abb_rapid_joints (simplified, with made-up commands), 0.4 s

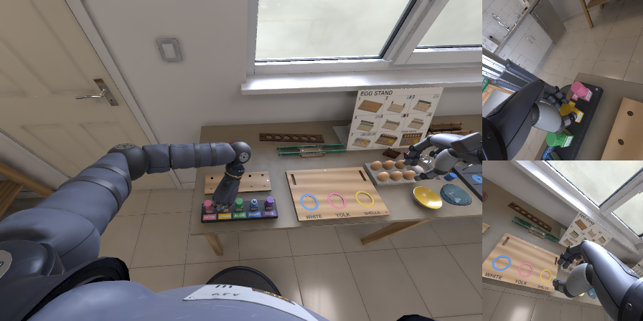R joints 81 93 -74 128 73 -65 39, 439 -381 1142, 0 0 -100, 100 0 0, 29, tips 15 25 124, 23 69 125, 6 69 125, -10 40 66, -22 39 59. L joints 61 23 -90 85 89 -103 -137, 393 120 871, 0 -2 -100, 93 -37 1, 18, tips 30 -31 123, 24 -67 125, 5 -61 124, -10 -43 56, -22 -42 51. Torso joints 800. Base. Head 9 53. Camera 124 11 1504, 60 9 -79, 15 -99 0
T_ROB_R: MoveAbsJ [81.5,93.5,-74.2,127.9,72.8,-65.3,38.7], v10, fine, tool0;
T_ROB_R: g_MoveTo 29.2;
T_ROB_R: Set_thumb [14.8,24.8,124.3];
T_ROB_R: Set_index [23.3,68.9,125.0];
T_ROB_R: Set_middle [6.2,69.0,125.0];
T_ROB_R: Set_ring [-9.9,39.9,66.0];
T_ROB_R: Set_little [-21.6,38.8,59.3];
T_ROB_L: MoveAbsJ [60.7,22.9,-90.3,84.9,89.0,-103.0,-137.2], v10, fine, tool0;
T_ROB_L: g_MoveTo 18.0;
T_ROB_L: Set_thumb [29.7,-31.1,123.3];
T_ROB_L: Set_index [24.2,-67.4,125.4];
T_ROB_L: Set_middle [4.6,-60.9,123.9];
T_ROB_L: Set_ring [-9.9,-42.5,55.7];
T_ROB_L: Set_little [-21.8,-41.8,50.5];
Set_torso [800.4];
Set_base [0.0,0.0,0.0];
Set_head [8.9,52.6];

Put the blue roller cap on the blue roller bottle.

T_ROB_R: MoveAbsJ [81.3,93.5,-74.4,128.0,72.6,-65.1,38.9], v10, fine, tool0;
T_ROB_R: g_MoveTo 29.1;
T_ROB_R: Set_thumb [14.6,24.8,124.3];
T_ROB_R: Set_index [23.4,68.7,124.9];
T_ROB_R: Set_middle [6.2,69.1,124.9];
T_ROB_R: Set_ring [-9.9,40.0,65.6];
T_ROB_R: Set_little [-21.5,38.8,59.3];
T_ROB_L: MoveAbsJ [66.2,24.0,-93.8,88.5,94.3,-102.1,-134.9], v80, fine, tool0;
T_ROB_L: g_MoveTo 24.8;
T_ROB_L: Set_thumb [27.7,-27.1,123.3];
T_ROB_L: Set_index [24.1,-68.3,125.4];
T_ROB_L: Set_middle [4.6,-64.9,123.9];
T_ROB_L: Set_ring [-10.4,-42.1,56.3];
T_ROB_L: Set_little [-21.4,-41.9,50.4];
Set_torso [801.8];
